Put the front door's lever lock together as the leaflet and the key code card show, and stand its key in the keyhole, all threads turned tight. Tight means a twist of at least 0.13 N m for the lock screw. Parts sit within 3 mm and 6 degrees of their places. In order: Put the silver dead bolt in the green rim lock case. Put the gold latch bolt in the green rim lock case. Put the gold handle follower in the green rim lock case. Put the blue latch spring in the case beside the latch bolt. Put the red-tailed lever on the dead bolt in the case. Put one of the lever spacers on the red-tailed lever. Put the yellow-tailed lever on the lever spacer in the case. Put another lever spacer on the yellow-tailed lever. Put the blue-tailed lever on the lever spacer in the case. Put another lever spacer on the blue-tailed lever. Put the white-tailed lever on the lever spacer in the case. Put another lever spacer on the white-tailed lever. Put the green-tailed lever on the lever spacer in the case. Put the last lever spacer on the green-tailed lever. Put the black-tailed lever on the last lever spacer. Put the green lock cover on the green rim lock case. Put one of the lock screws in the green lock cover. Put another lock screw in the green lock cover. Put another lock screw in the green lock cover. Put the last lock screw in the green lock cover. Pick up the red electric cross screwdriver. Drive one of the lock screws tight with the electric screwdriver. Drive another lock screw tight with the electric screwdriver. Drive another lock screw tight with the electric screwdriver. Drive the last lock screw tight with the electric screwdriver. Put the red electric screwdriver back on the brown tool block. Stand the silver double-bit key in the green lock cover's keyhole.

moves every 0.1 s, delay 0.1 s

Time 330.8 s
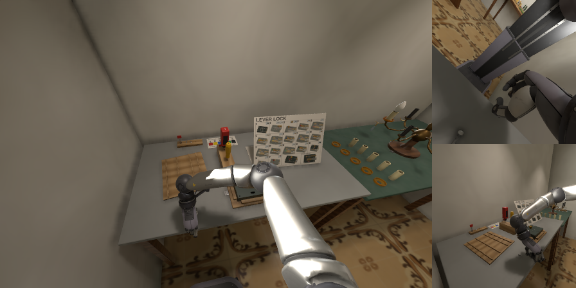C543 R478664299500600499517499401009t514524590i514555592m505537562r492534555e536590308

R499497520500528500500
R499498522500535500500
R499499522500540500500
R499499521500541500500
R499499519500542500500
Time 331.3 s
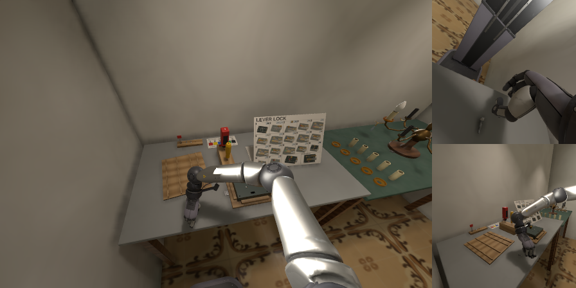C543 R477664308500600500471499404009t514524590i514555592m505537562r492534555e543590308

R499499519500542500500
R499499519500542500500
R499499519500541500500
R499501520500541500500
R498504520500540500500
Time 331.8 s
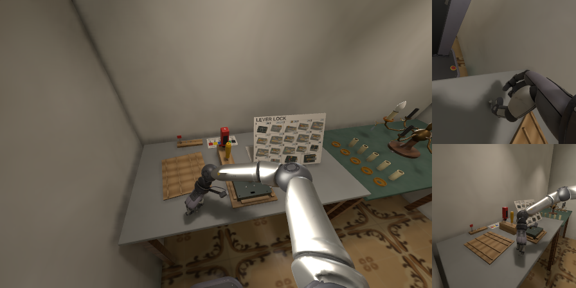C543 R477664316500600500424500435009t514524590i514555592m505537562r492534555e554589306

R499510516501536500500
R499514511501530500500
R499511506500519500500
R499506502
hold
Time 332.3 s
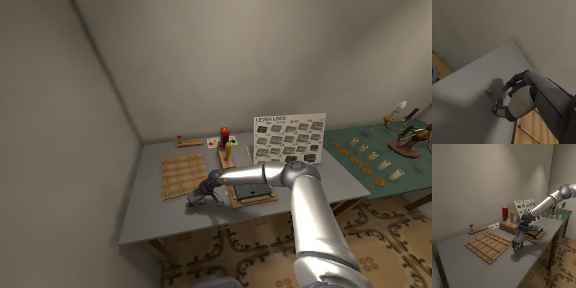C543 R477668323500600500402500481009t514524590i514555592m505537562r492534555e558586306

hold
hold
R499500492501498500500
R499501487501497500500
R500503485501497500500
R500504488500498500500
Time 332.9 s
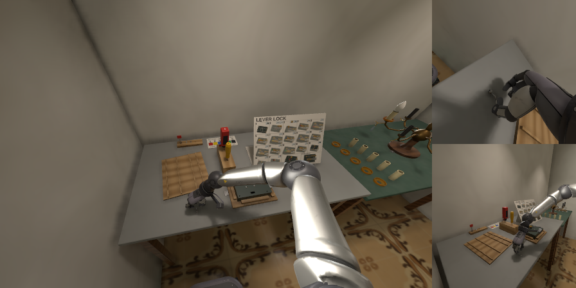C543 R477669321500600500402500481009t514524590i514555592m505537562r492534555e558585306

R500506492500498500500
R500507496
R499509499
R499509499
R499508499
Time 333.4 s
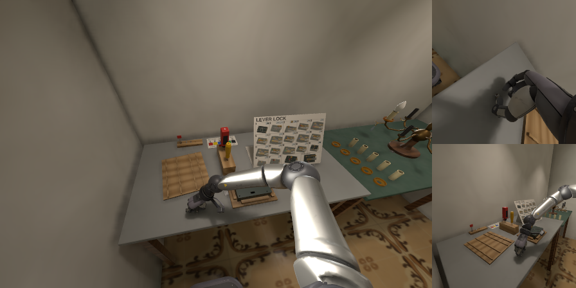C543 R477671318500600500402500478009t514524590i514555592m505537562r492534555e558587306

R500506499
hold
R499502499
R499501499
hold
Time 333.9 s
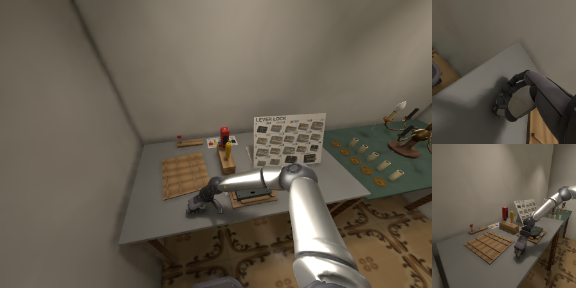C543 R477674318500600500402500478009t514524590i514555592m505537562r492534555e557589306

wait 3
R499500500
R499501500
hold
R500501499
hold
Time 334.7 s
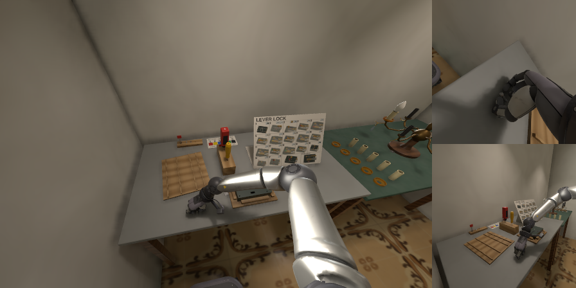C543 R477675318500600500402500478009t514524590i514555592m505537562r492534555e557589306

hold
hold
R499500499t500505500i500495500
hold
hold
Ri500495500
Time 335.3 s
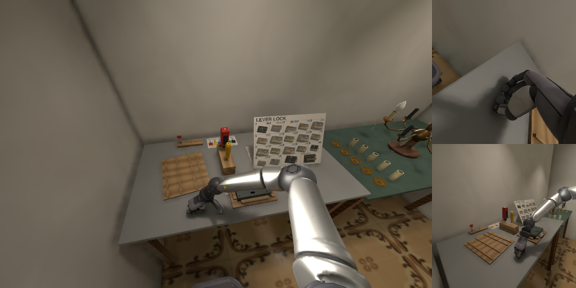C543 R477675318500600500402500478004t514528590i515551592m505537562r492534555e557589306

Ri500495500
Rt500497500i501495500
Rt500496500i500497500
Rt500501499i500499499m500500499
Rt500504498i500498498m500500497r500500498
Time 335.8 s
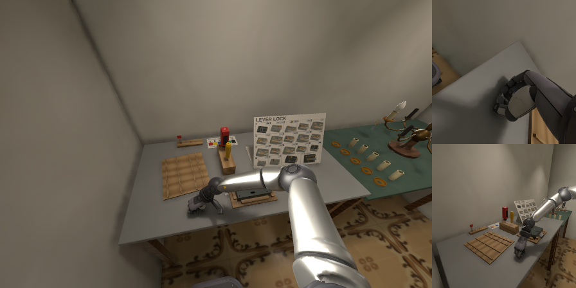C543 R477675318500600500402500478002t514526590i516546592m505537562r492534555e557589306

R500501499t501506498i501498498
Rt501504499m500500497r500500497
R499501499i500497499m500500497
R499501500r500500498
Rt500501500i500499500m500500497r500500498
